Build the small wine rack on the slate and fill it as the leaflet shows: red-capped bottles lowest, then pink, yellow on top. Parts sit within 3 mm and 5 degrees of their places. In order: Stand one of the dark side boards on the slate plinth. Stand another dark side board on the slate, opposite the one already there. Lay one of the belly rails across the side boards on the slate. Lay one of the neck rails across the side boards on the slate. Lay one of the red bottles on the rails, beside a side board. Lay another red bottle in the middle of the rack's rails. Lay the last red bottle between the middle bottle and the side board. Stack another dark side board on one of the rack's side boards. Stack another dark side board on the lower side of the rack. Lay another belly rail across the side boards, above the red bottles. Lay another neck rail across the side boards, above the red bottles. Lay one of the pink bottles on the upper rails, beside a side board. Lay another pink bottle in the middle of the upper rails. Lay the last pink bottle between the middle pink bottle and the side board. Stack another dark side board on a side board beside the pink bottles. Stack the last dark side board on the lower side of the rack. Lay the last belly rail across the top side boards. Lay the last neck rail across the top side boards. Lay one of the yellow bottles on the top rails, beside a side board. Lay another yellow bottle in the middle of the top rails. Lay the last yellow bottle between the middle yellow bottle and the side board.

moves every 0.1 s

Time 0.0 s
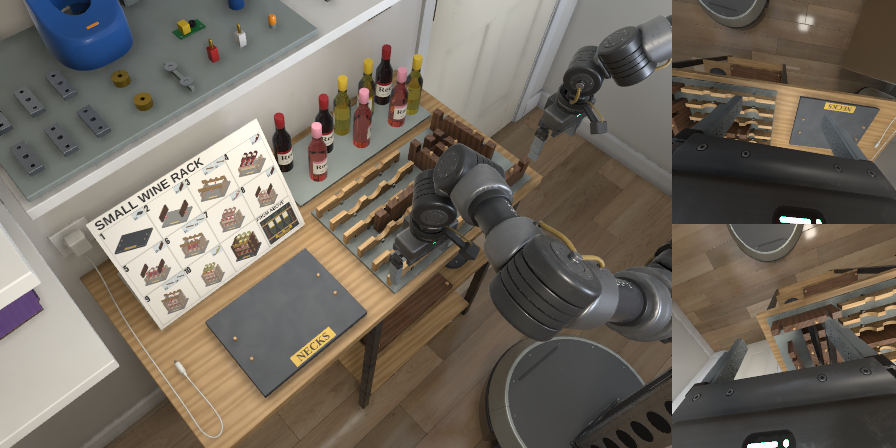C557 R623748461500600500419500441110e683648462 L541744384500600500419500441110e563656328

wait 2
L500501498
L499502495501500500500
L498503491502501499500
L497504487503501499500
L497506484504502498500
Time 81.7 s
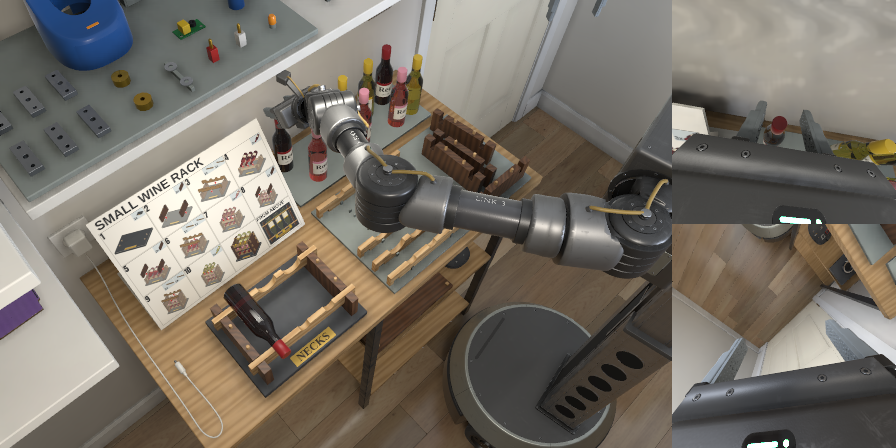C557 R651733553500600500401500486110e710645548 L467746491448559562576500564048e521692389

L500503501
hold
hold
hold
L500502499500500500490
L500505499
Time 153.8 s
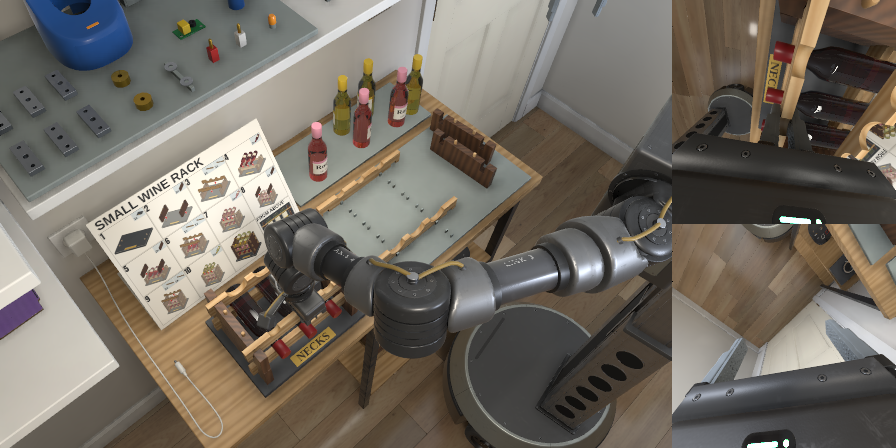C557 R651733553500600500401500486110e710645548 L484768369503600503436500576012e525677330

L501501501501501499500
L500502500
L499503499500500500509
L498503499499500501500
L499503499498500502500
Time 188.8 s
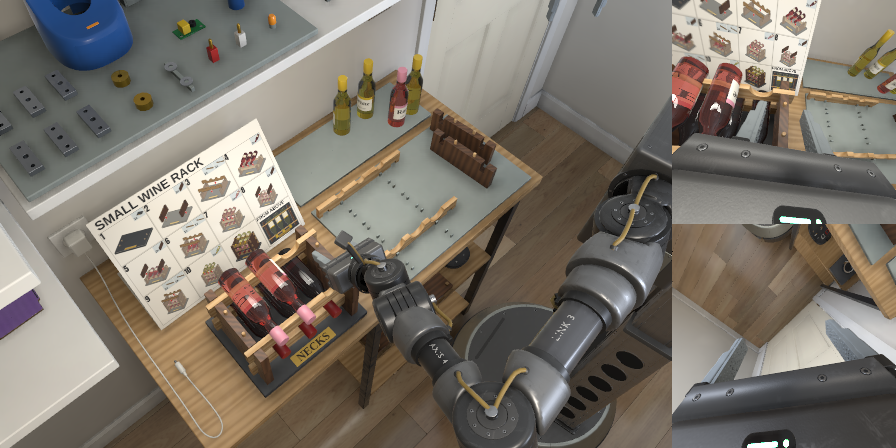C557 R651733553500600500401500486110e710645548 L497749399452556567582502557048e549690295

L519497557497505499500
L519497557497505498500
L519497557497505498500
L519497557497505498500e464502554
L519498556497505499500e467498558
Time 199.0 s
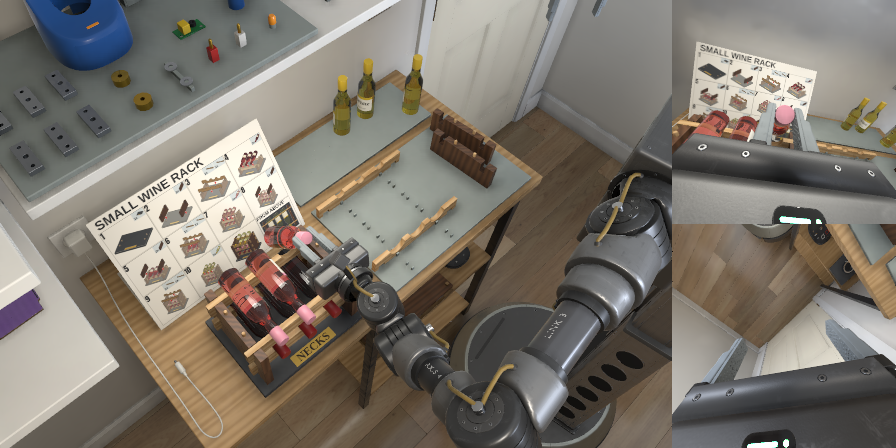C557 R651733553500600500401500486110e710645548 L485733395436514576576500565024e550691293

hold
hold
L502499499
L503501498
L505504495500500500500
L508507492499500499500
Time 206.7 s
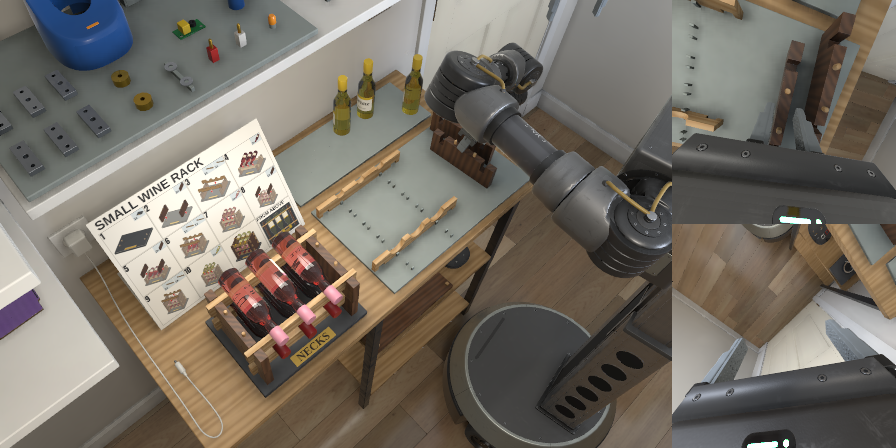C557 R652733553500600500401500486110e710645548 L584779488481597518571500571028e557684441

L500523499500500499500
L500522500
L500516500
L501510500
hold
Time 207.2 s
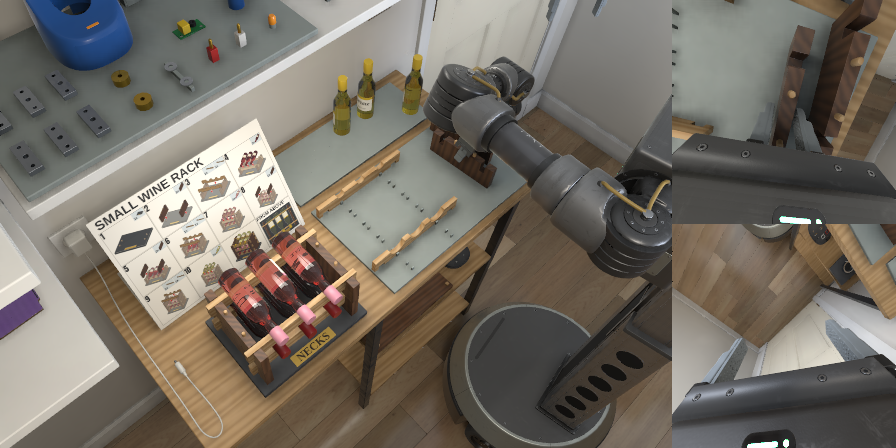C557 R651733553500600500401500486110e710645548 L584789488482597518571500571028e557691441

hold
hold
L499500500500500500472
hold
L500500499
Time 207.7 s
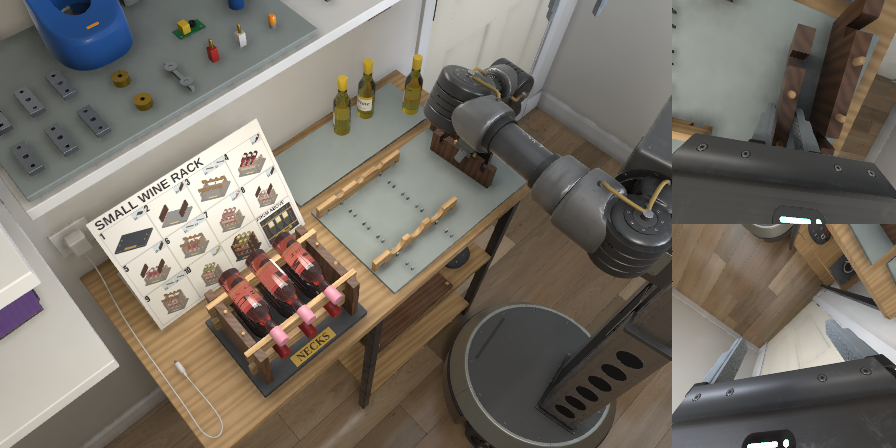C557 R651733553500600500401500486110e710645548 L584790488482597518571500571018e557692441

hold
hold
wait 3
L500497500
L499493499
L496486497
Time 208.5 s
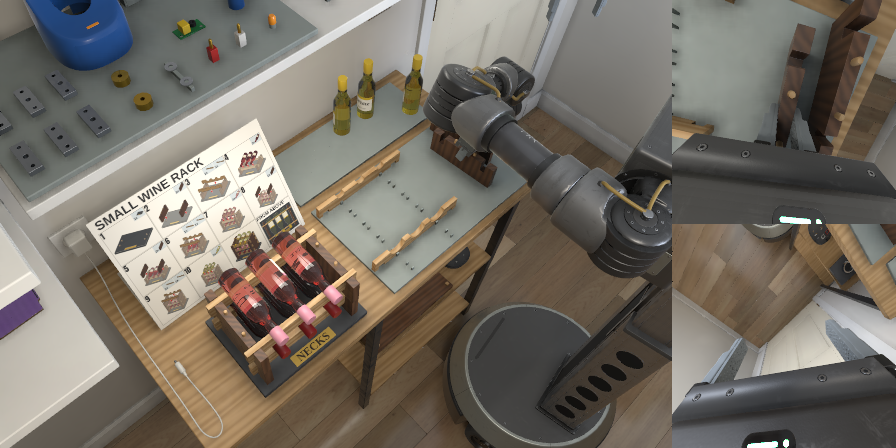C557 R651733553500600500401500486110e710645548 L584788488482597518571500571018e557691441

L493480493
L486474485e486475488
L479471478e479472480
L470472470
L465475465
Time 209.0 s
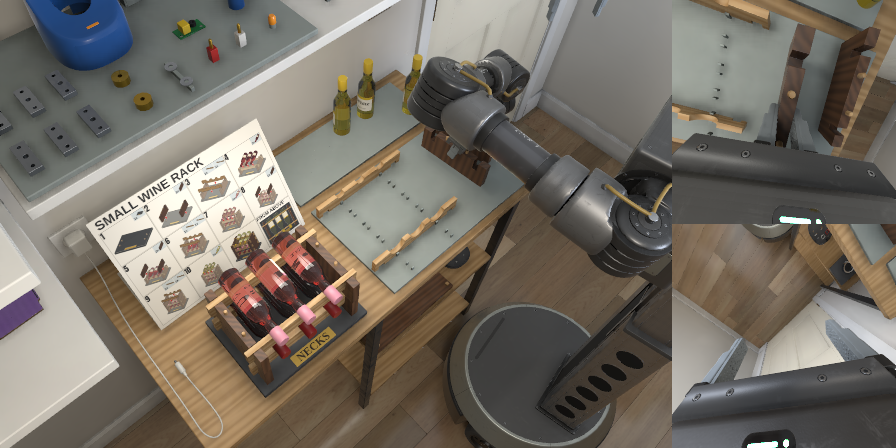C557 R652733553500600499401500486110e710645548 L574775478482597519571499571018e548680433

L460478461499501500500
L460480460
L459480459
L460481460500501500500e473482446
L460482460
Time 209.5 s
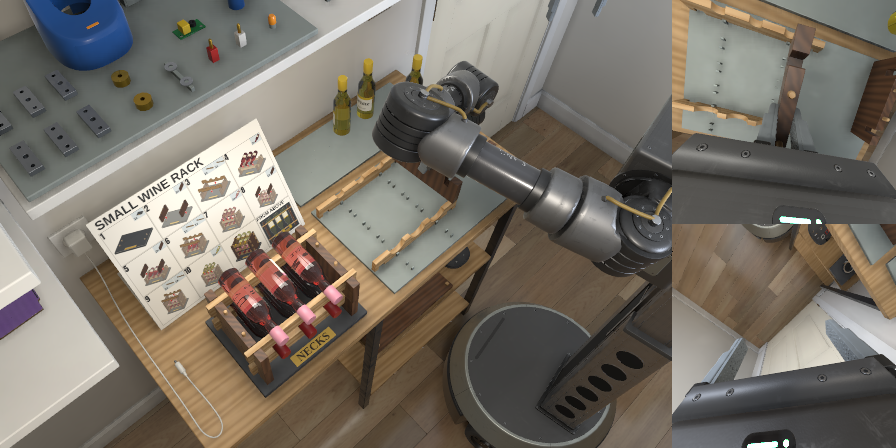C557 R651733553500600499401500486110e710645548 L552765459483597519572500569018e531671408

L460482460
L460482459
L460481459500501500500
L460482460e492490440
L460482460
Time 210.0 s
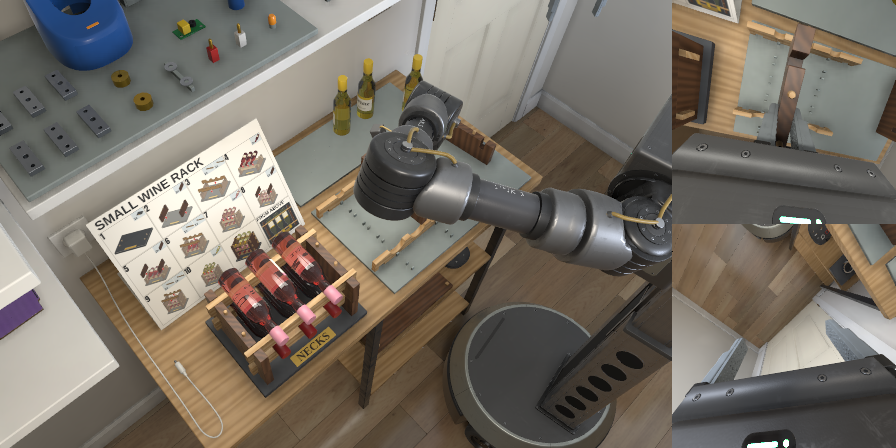C557 R651733553500600500401500486110e710645548 L531756439483597519573499568018e522666378

L460481460
L460481460500501501500
L459481459
L460482460e508497453
L459482460
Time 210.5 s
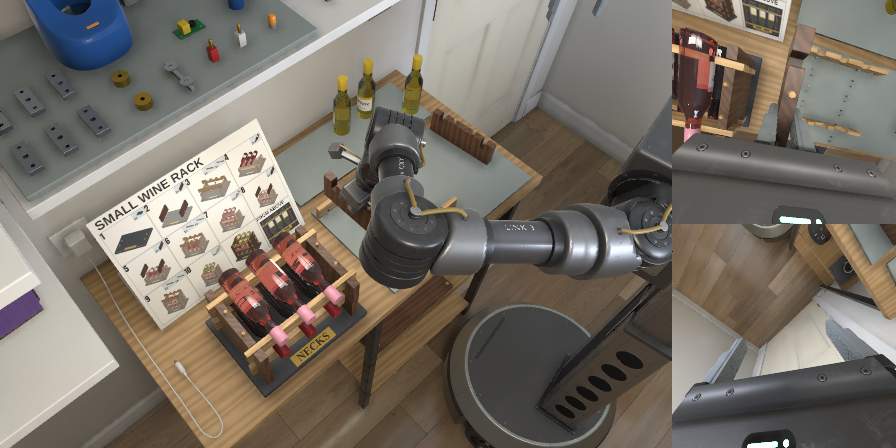C557 R651733553500600500401500486110e710645548 L510747419483597519574500567018e522664349

L460482460499501500500
L460483460
L459484459
L458487459e509501474
L458491458500500501500e508501479
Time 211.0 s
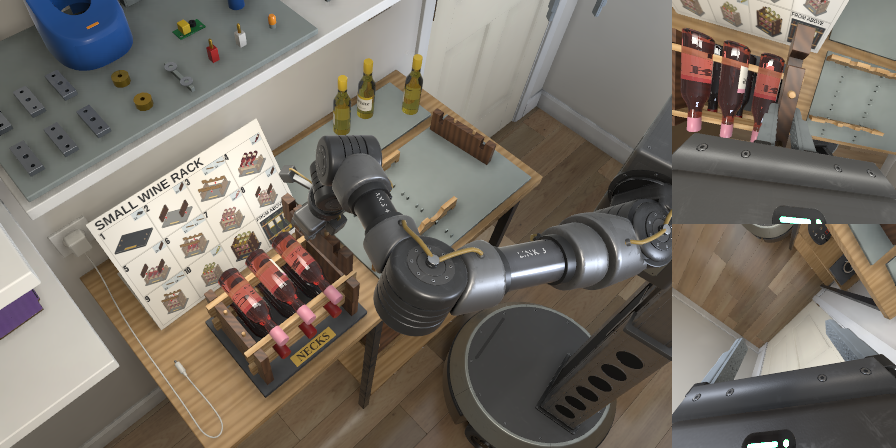C557 R651733553500600500401500486110e710645548 L489740399483597519575500567018e527665333

L458495458500501501500
L458498458
L457498458
L457499458
L459501459500501501500
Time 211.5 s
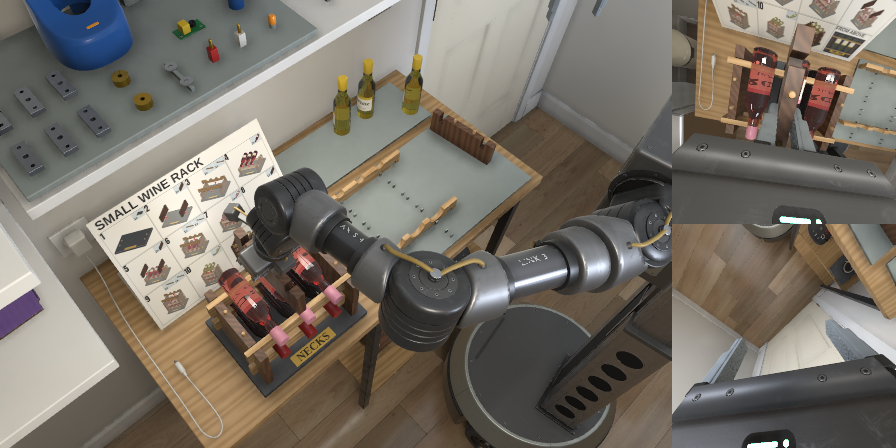C557 R651733553500600500401500486110e710645548 L467739378484597520575499566018e528667329

L461504461
L465509465
L470513472
L479518480
L487518489
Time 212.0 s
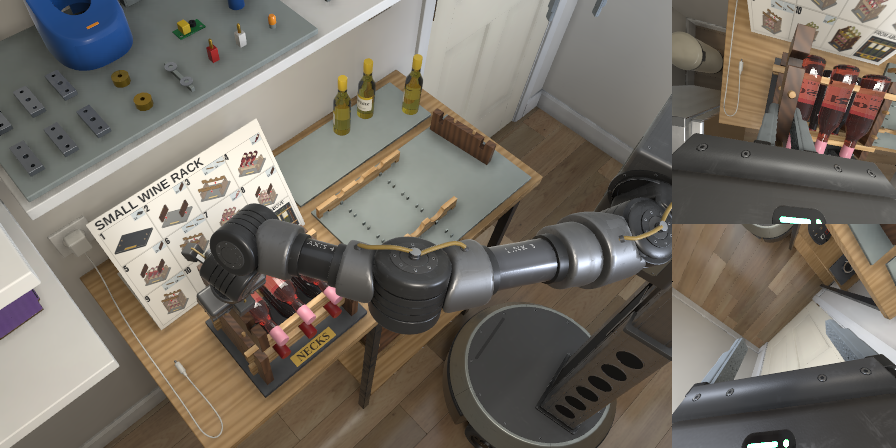C557 R651733553500600500401500486110e710645548 L452745364483597520576500565018e524670336

L494515494499501500500
L498509497
hold
hold
hold
hold
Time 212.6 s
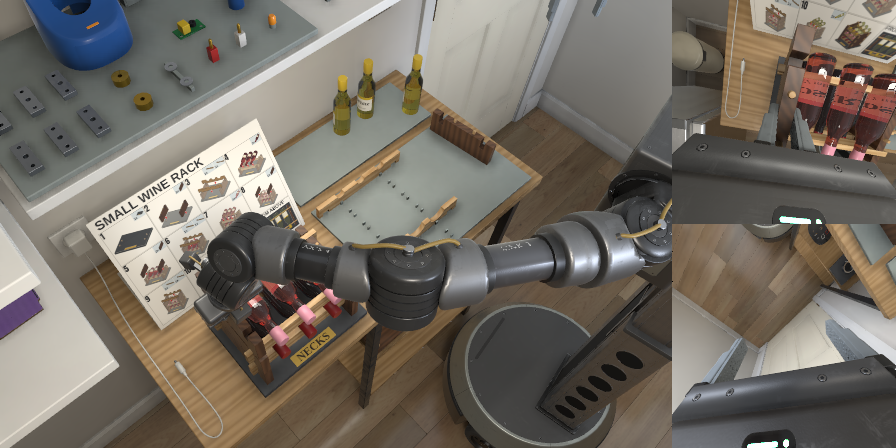C557 R651733553500600500401500486110e710645548 L451748363484597520577500564018e523673338

L500501501
L501503502
L501504501
L501504500500499501500
L500504500
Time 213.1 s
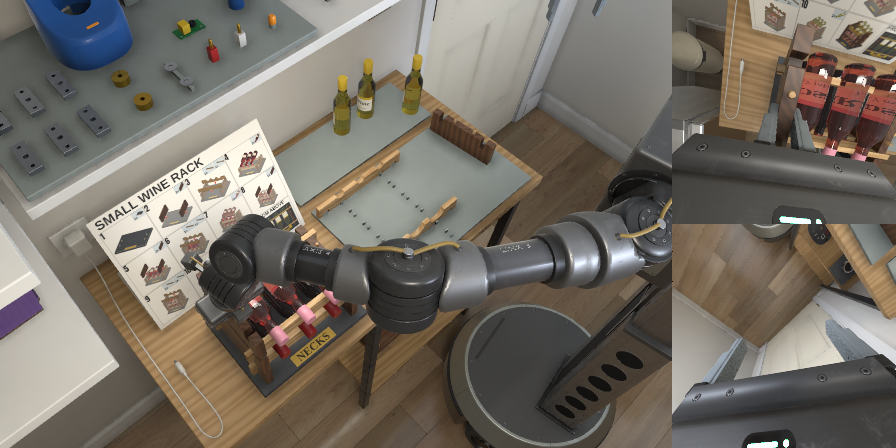C557 R651733553500600500401500486110e710645548 L451750363483597519576501565018e523674338

L500504500
L500504500e498507503
L500505500
L500505500
L500504501
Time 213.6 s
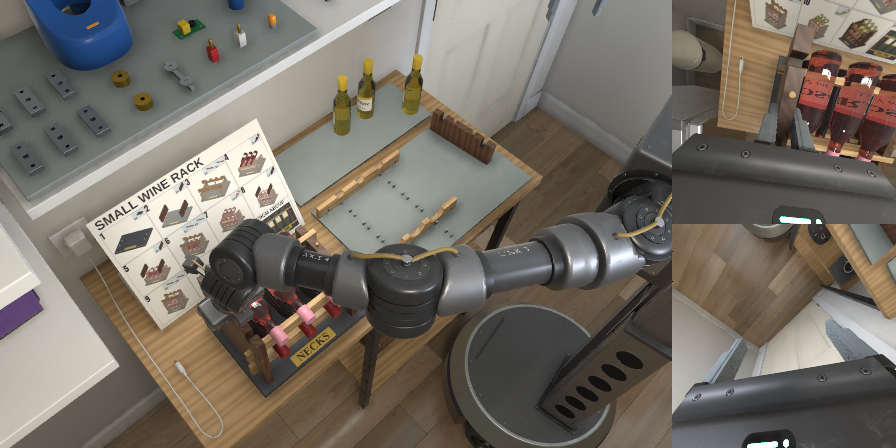C557 R651733553500600500401500486110e710645548 L451753363483597519576500565018e523676337

hold
hold
hold
L500501500501500500500
hold
hold
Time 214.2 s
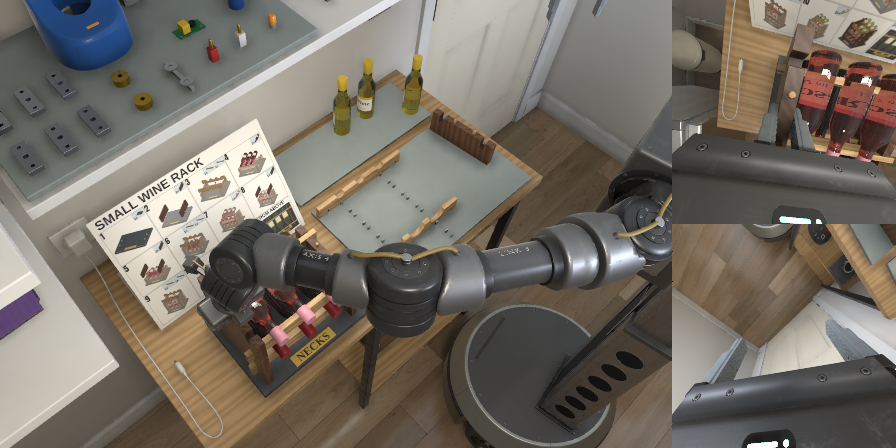C557 R651733553500600500401500486110e710645548 L451753363483597519576500565018e523676338

L500501500500500500510
hold
hold
hold
hold
hold
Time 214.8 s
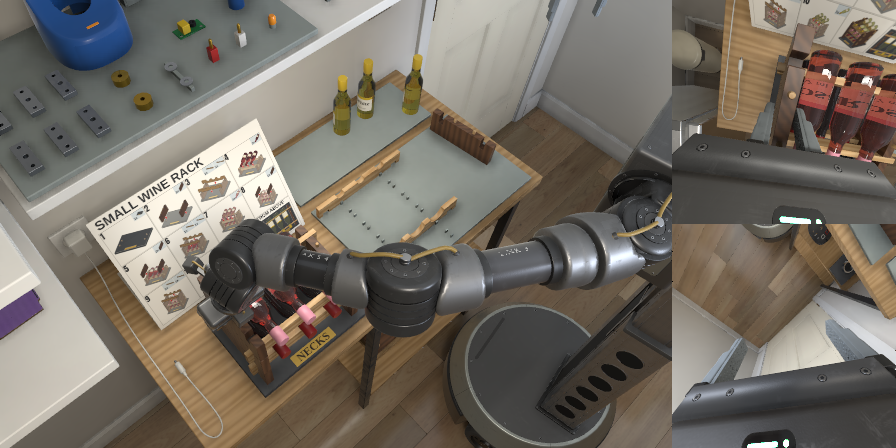C557 R651733553500600500401500486110e710645548 L451753363483597519576500565028e523676338

L500497500
L500493500
L500485501
L501477502
L502471504
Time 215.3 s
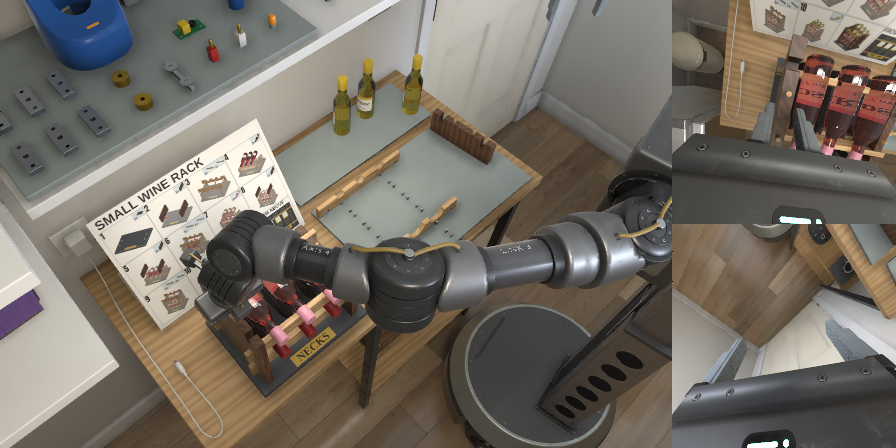C557 R651733553500600500401500486110e710645548 L451746364483597520576500565028e523674338

L505469509
L509473518
L513481527
L517492536500499500500
L522500543
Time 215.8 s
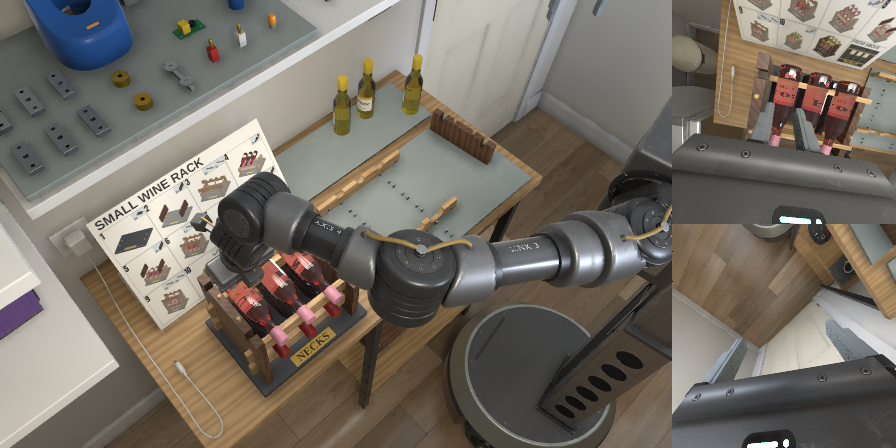C557 R651733553500600500401500486110e710645548 L457737376483597519576501566028e524668337

L525506548
L528510550500499500500
L529511551
L530512550501499499500
L531511550501499499500
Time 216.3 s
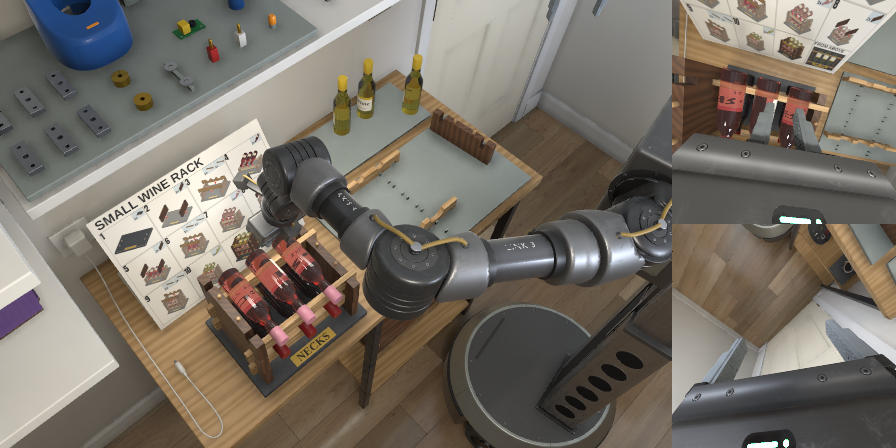C557 R651733553500600500401500486110e710645548 L472742401482597519574500567028e523670340

L532512550e494501522
L533512549500499500500e494499526
L533512548e494501528
L534511547e495501528
L536512547501499499500
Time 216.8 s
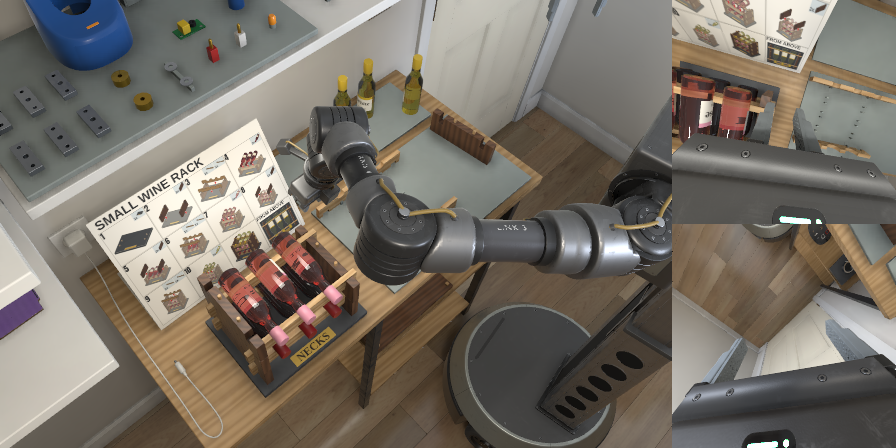C557 R651733553500600500401500486110e710645548 L490748425482597519573501568028e520670354

L536512545
L537511545500499500500
L538511545
L539512544500499500500
L539512543e503503544
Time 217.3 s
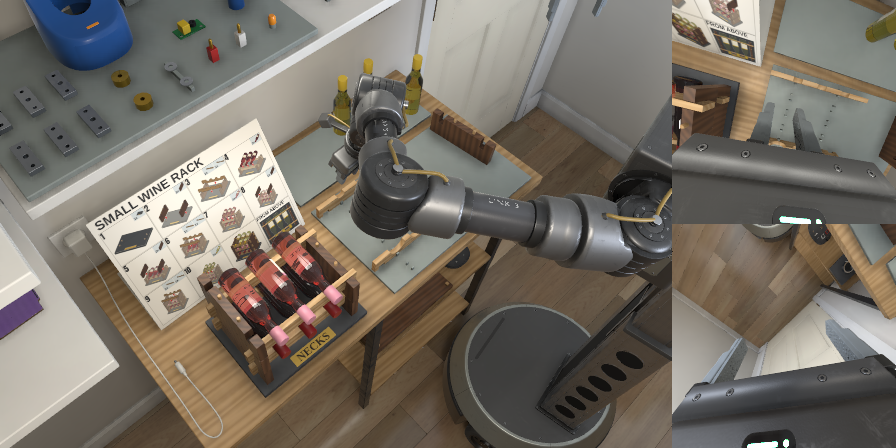C557 R651733553500600500401500486110e710645548 L509754447482597518572500570028e520673374

L540512542e506502546
L541511542500499500500
L542511541
L543511541
L543512540501499500500e517505549
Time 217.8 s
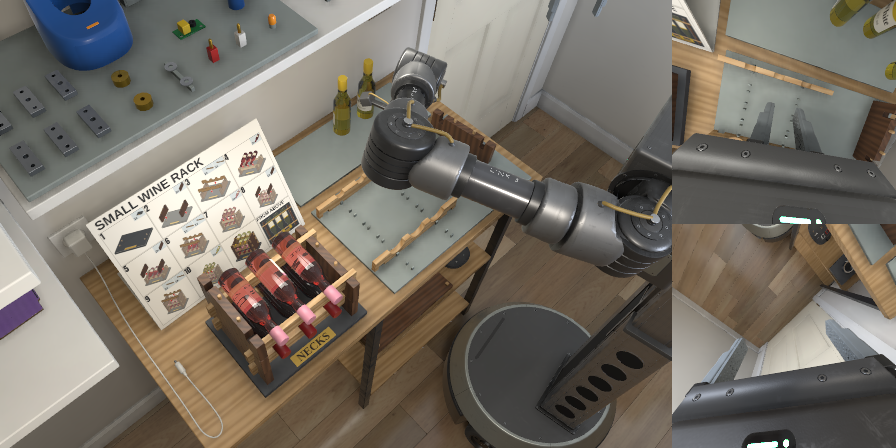C557 R651733553500600500401500486110e710645548 L531760468481597518571501570028e525675398

L543511539e521497548
L544511537500499500500e525497549
L545511536e527502547
L546511537500499499500
L547511536
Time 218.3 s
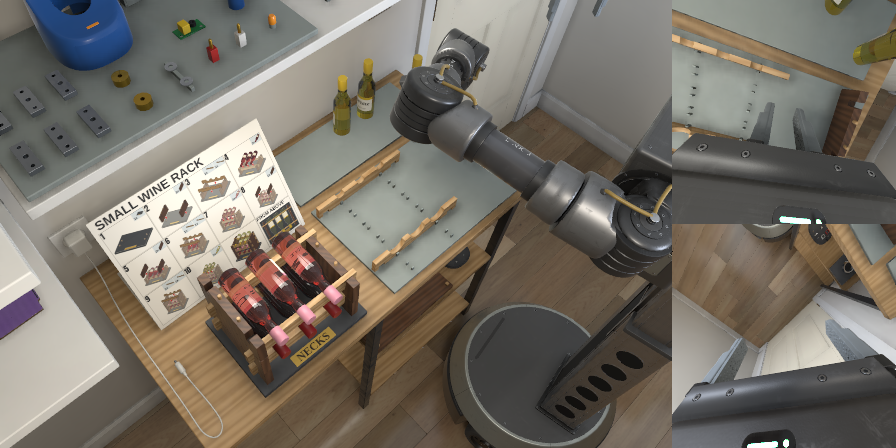C557 R652733553500600500401500486110e710645548 L554766486482597517569500572028e539676422

L546511535501499500500
L546511534
L547512533500499500500
L545512530500499500500
L539514526
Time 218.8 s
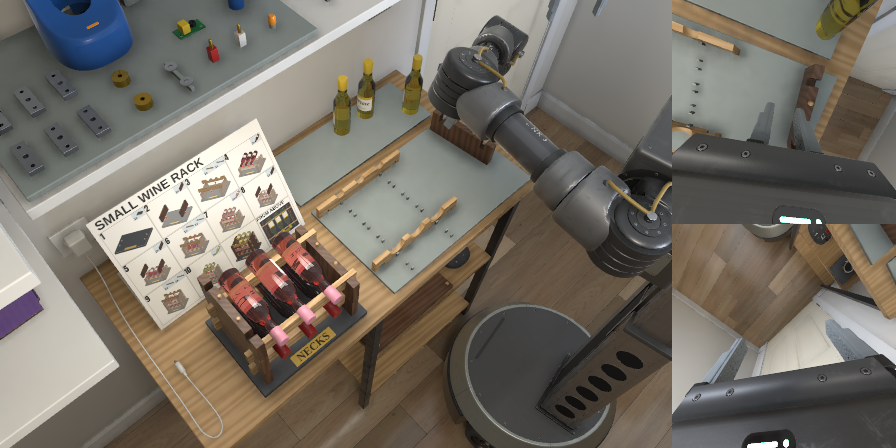C557 R652733553500600500401500486110e710645548 L578772502481597517568500573028e558682442

L530515520
L521515513
L512512507
L506507503
L503503501
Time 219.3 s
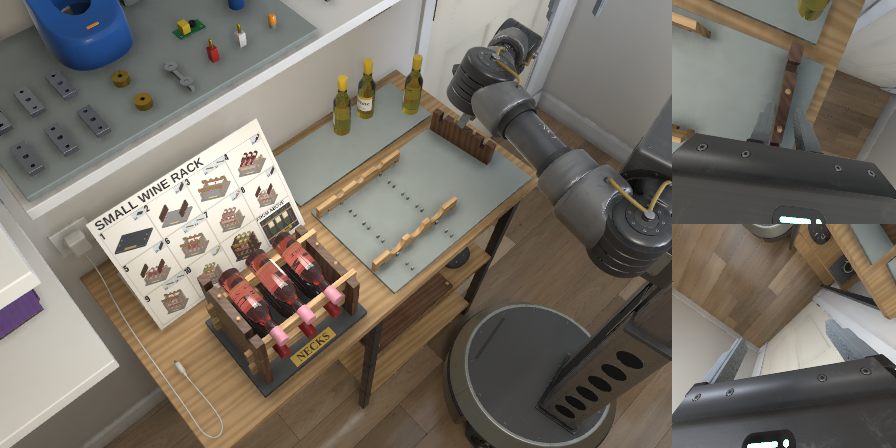C557 R651733553500600500401500486110e710645548 L586778507481597517568500573028e568688448

hold
hold
hold
L499502500500499500500
L500506500
L500513499
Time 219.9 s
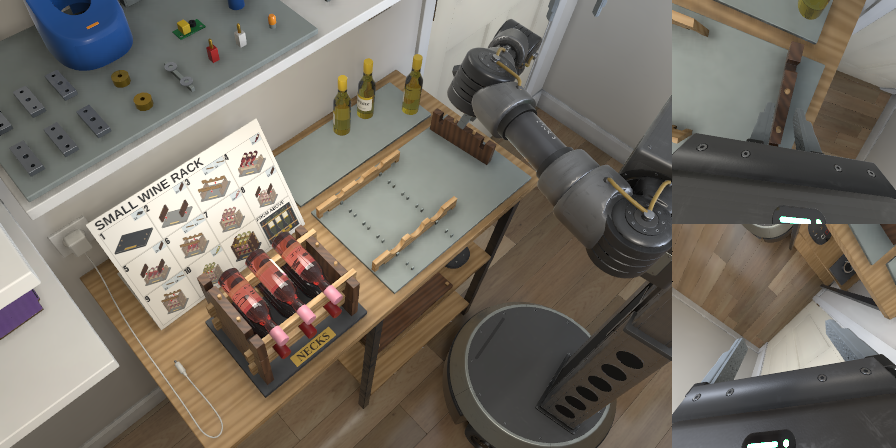C557 R651733553500600500401500486110e710645548 L586779507481597517568500574028e569689448

L500519499
L500522499
L501521500
L500516500
L500510500
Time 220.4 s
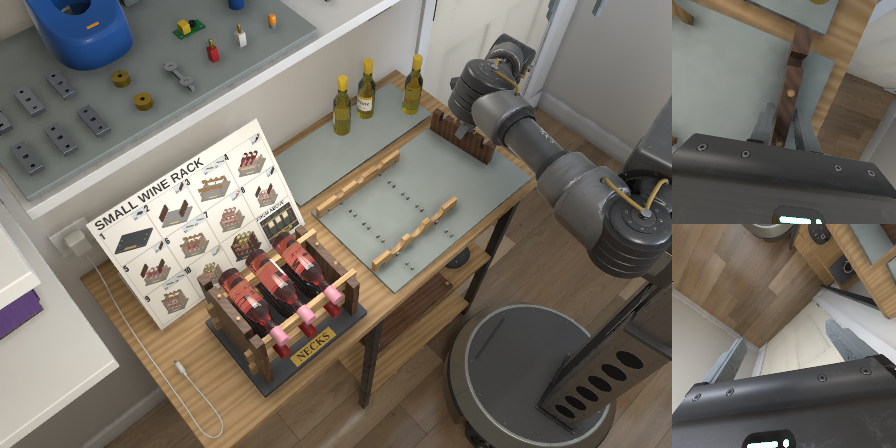C557 R651733553500600500401500486110e710645548 L586789507481597517568500574028e570696449

hold
hold
L500500499
L500500500501500500472
L500500500
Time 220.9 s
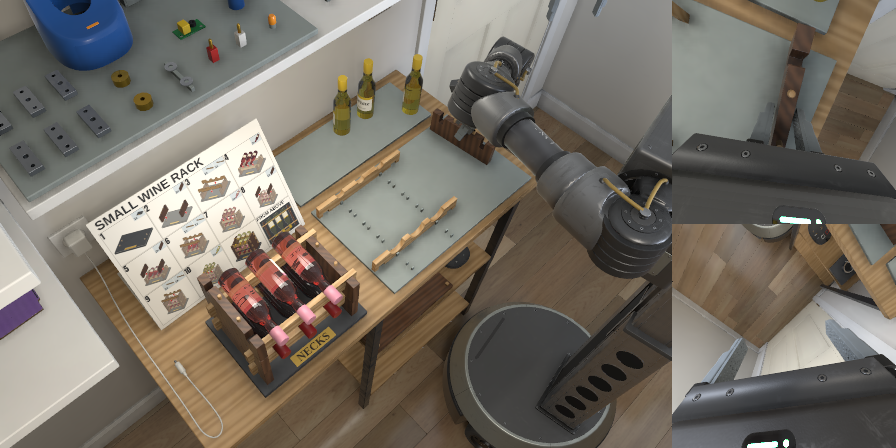C557 R651733553500600500401500486110e710645548 L586790507481597518568499574025e570697449

L500500500500500500500
hold
hold
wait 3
L500498499
L499494498
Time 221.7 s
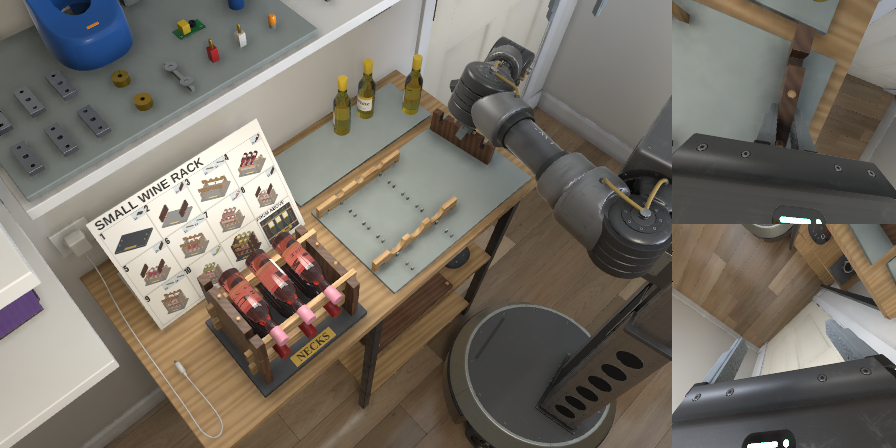C557 R651733553500600500401500486110e710645548 L586790507481597518568500574018e570697449

L497487496
L494482493
Re501500500 L489477486e483480491
L483476478500501500500e474477485
L476478470
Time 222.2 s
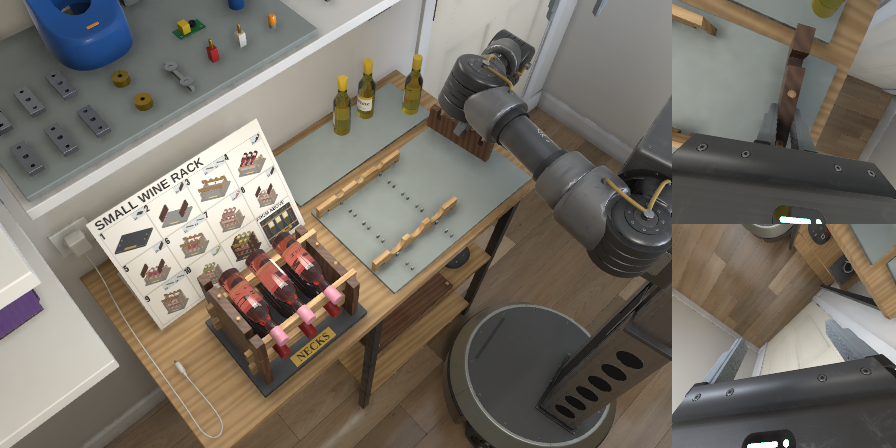C557 R652733553500600499401500486110e710645548 L582781502481596518568500573018e563689445

L470480463500501500500
L467483459499501500500
L465484458499502500500
L465484457
L466483457500501500500
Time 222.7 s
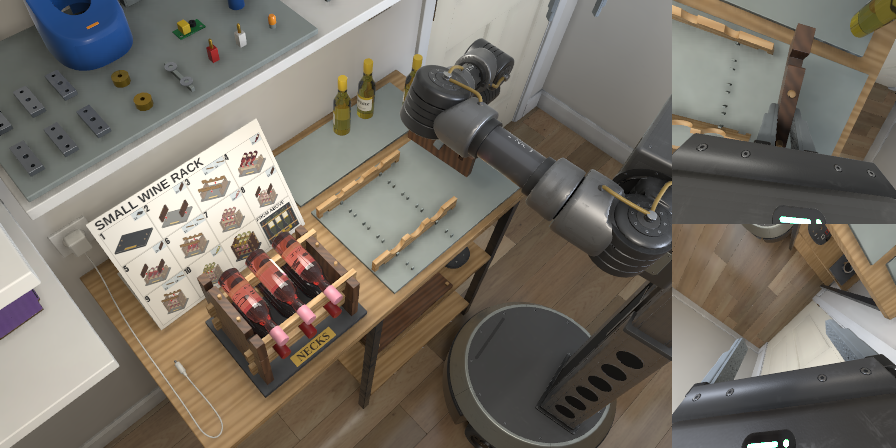C557 R651733553500600499401500486110e710645548 L565772482481596518570500572018e542681427

L466484457500501500500
L465484457499502500500e471484451
L465484457e475483450
L466484457499501500500e478486449
L466483457500501500500e480488445
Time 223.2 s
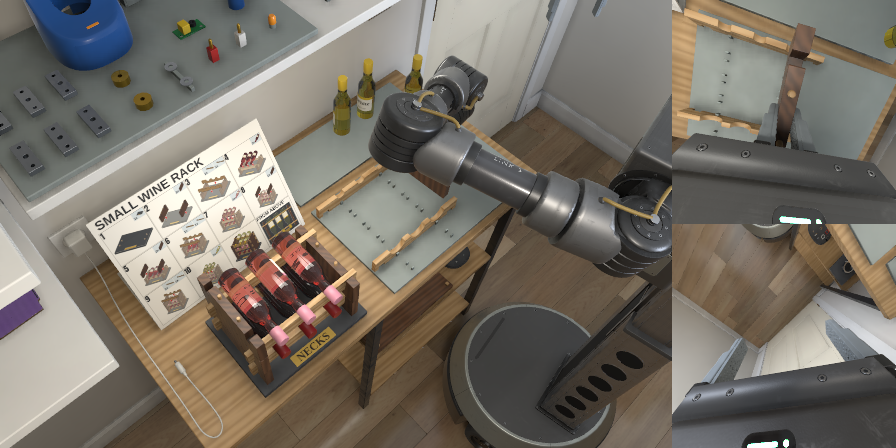C557 R651733553500600500401500486110e710645548 L549765463482597519571500570018e528674403

L466483458500501500500e483490444
L466484457500501500500e487490443
L466484458500502500500e491491443
L466484457e494493441
L466483458499501500500e498493445
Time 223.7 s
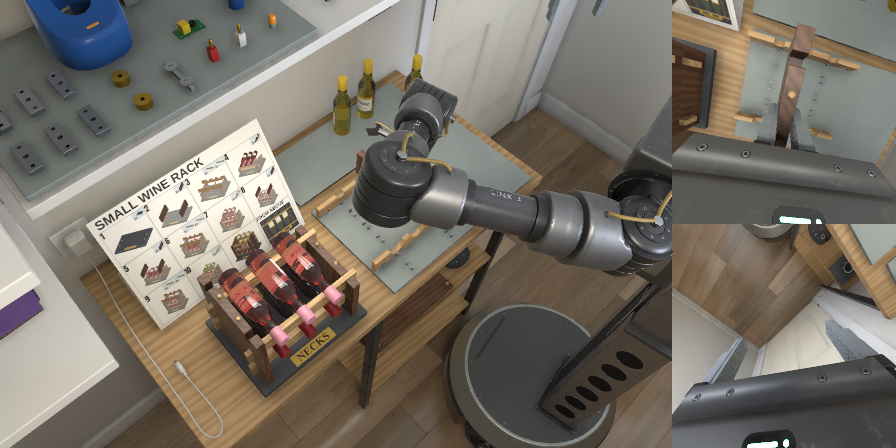C557 R651733553500600499401500486110e710645548 L529756440482596519573500568018e521669374

L466483457499501500500
L466484458500501500500
L465484457500501500500
L466484458500502500500
L467484459
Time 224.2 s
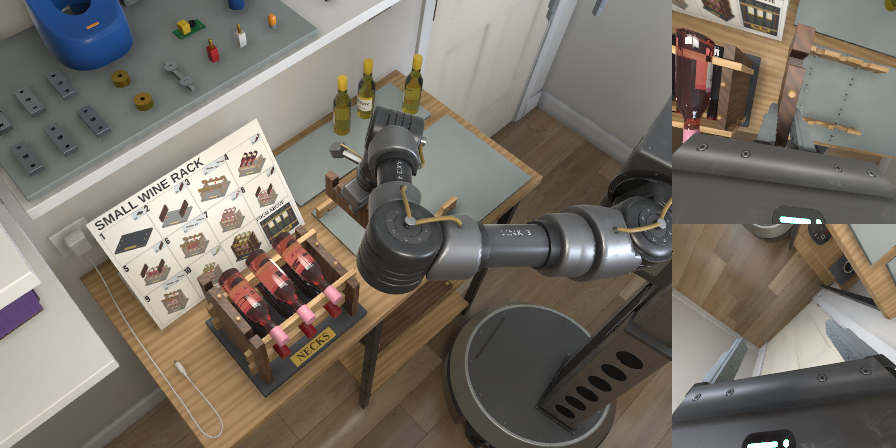C557 R651733553500600500401500486110e710645548 L511747419483597520575500566018e522668347

L469487461e510501464
L472493465500501501500e510500470
L477499471e507505478
L483506479e504507486
L488510486
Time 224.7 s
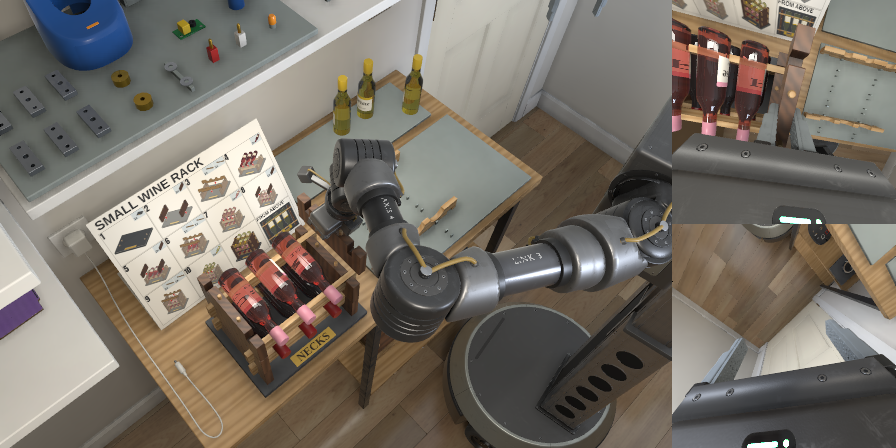C557 R651733553500600500401500486110e710645548 L498745403483597520576500565018e526670332

L493510491
L497506496500500500500
L499502499
hold
L501499500
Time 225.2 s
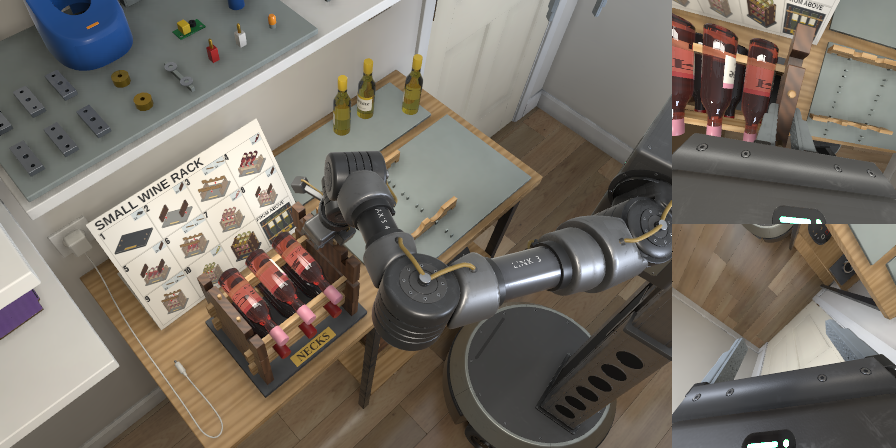C557 R651733553500600500401500486110e710645548 L495748401483597520576500565018e526672331

hold
hold
L501501500
L501503500
L501504500
L501505500
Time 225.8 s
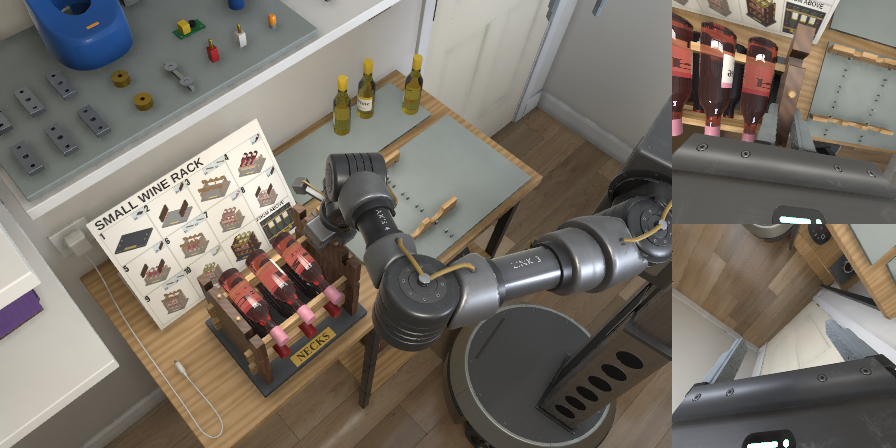C557 R651733553500600500401500486110e710645548 L496749401483597520576500565018e526673331

L501505500
L501505499
L500504500
L500504500
L500504500
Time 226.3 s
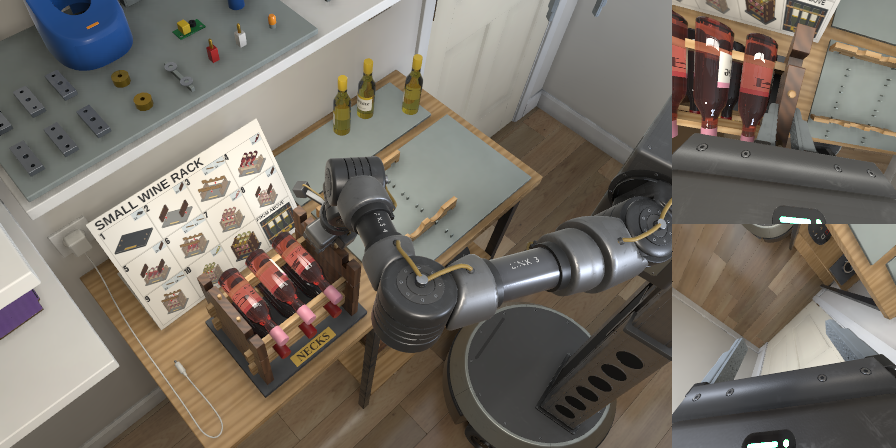C557 R651733553500600500401500486110e710645548 L496752401483597520576500565018e525674331

L501503500
L500502500
hold
hold
L500501500500500500510
hold
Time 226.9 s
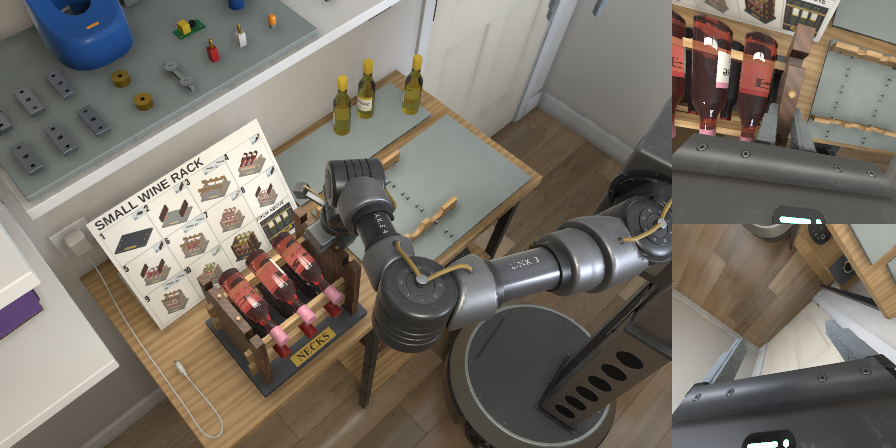C557 R652733553500600500401500486110e710645548 L496753401483597520576500565022e525674331

hold
hold
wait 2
L501497500500500500494
L500493500
L500485500
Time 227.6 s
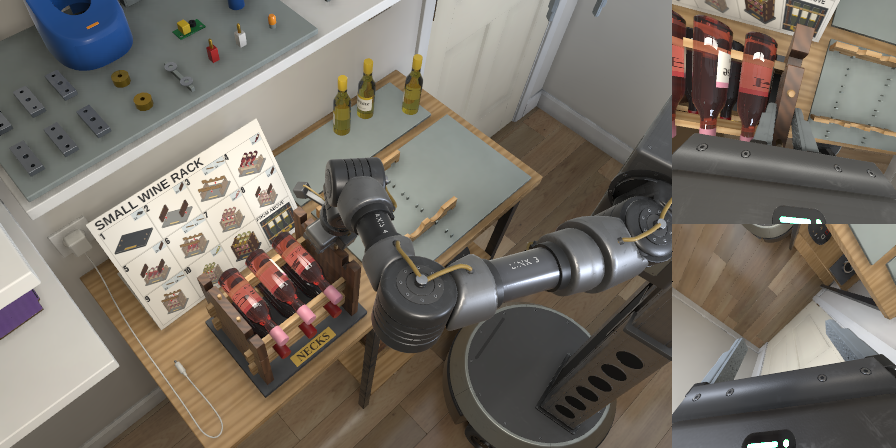C557 R651733553500600500401500486110e710645548 L496752401483597520576500565022e525674331

L500478500
L502471501500499500500e503483501
L504467503499497500500e504474504
L508470505499493499500e503473510
L512478508498490499500e502475512
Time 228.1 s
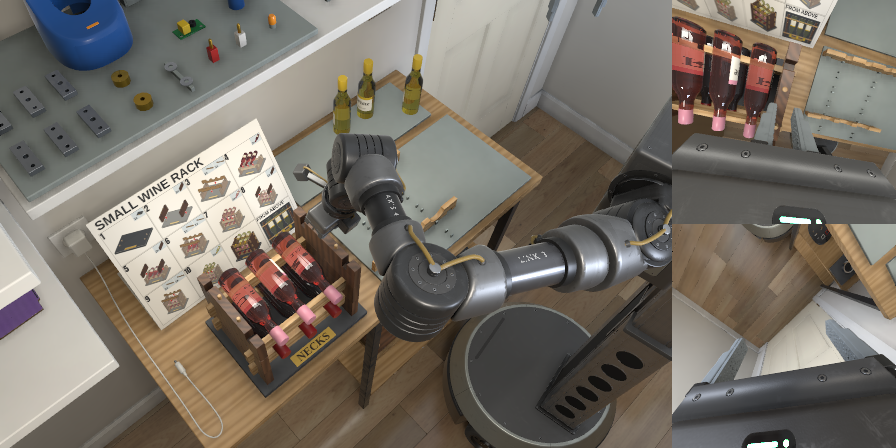C557 R651733553500600500401500486110e710645548 L497740402483597519574500567022e527665332

L516490510498486499500e499482517
L519500512498483500500e497487520
L521510514498481500500e495490525
L522516515498481500500e495488531
L523521515498480500500e494491535
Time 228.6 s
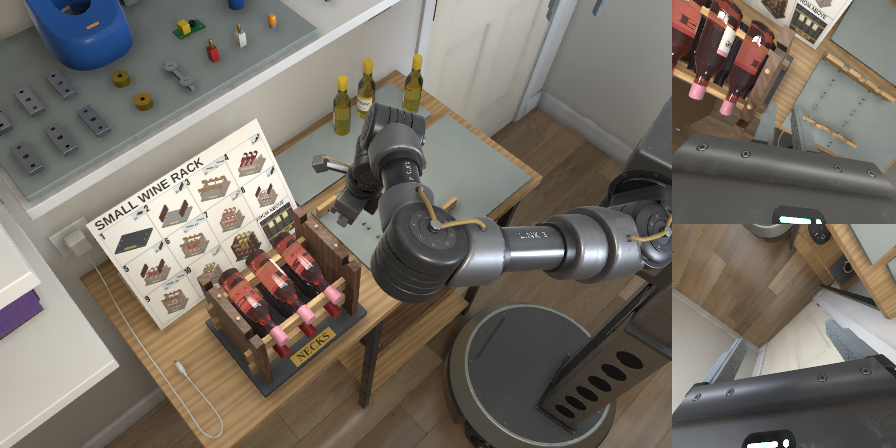C557 R651733553500600500401500486110e710645548 L507739408479597510551502586022e526657343

L524524515498479500500e492498537
L524525515498479501500e492502542
L523525515499480502500
L523526515499480502500
L524526515499480502500
